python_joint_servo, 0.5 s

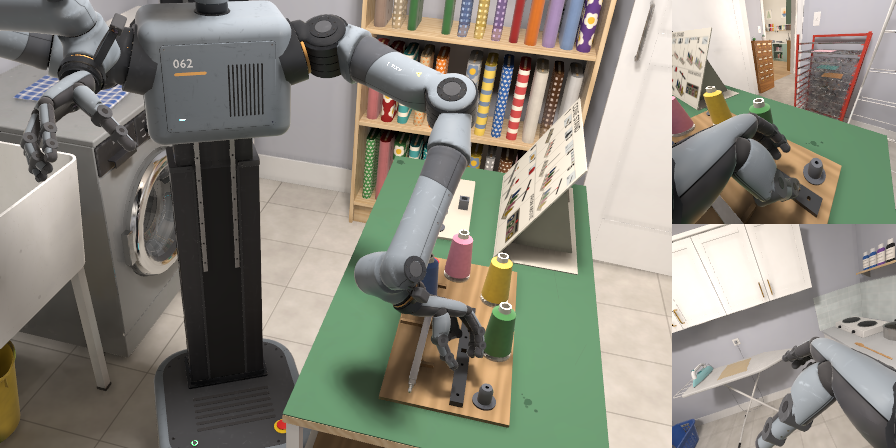R joints -33 108 63 137 -122 71 -42, 494 -224 491, 75 37 -55, 52 -85 14, 96, tips 17 -13 122, 29 106 123, 6 107 125, -18 107 121. L joints 67 56 -93 82 -136 86 -2, 587 352 74, 53 20 -82, 35 -94 -1, 38, tips 17 -20 123, 26 -75 125, 6 -75 124, -13 -40 66. Torso joints 726. Base. Camera 1367 -145 916, -80 25 -54, 27 96 4
right.servo_j([-0.573, 1.889, 1.099, 2.393, -2.124, 1.242, -0.729])
right.gripper.move(0.096)
right.move_thumb(0.017, -0.013, 0.122)
right.move_index(0.029, 0.106, 0.123)
right.move_middle(0.006, 0.107, 0.125)
right.move_ring(-0.018, 0.107, 0.121)
left.servo_j([1.178, 0.974, -1.628, 1.438, -2.373, 1.504, -0.042])
left.gripper.move(0.038)
left.move_thumb(0.017, -0.020, 0.123)
left.move_index(0.026, -0.075, 0.125)
left.move_middle(0.006, -0.075, 0.124)
left.move_ring(-0.013, -0.040, 0.066)
torso.move(0.726)
base.move(0.000, 0.000, 0.000)

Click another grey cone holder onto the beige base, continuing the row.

right.servo_j([-0.574, 1.892, 1.098, 2.390, -2.125, 1.240, -0.727])
left.servo_j([1.159, 0.925, -1.622, 1.320, -2.379, 1.448, -0.084])
left.gripper.move(0.039)
left.move_thumb(0.017, -0.019, 0.123)
